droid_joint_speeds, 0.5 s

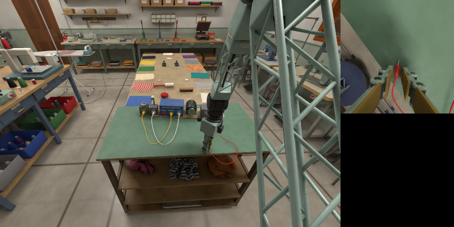R joints 5 38 124 0 18 -53, 654 -53 24, 0 0 -100, 74 -67 0, 24. Torso joints 156. Base. Camera 68 205 733, 80 -4 -59, -5 -100 0

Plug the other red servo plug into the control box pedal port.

[0.00, 0.00, 0.00, 0.00, 0.00, 0.00, 0.99, 0.000, 0.000, 0.000, 0.000]
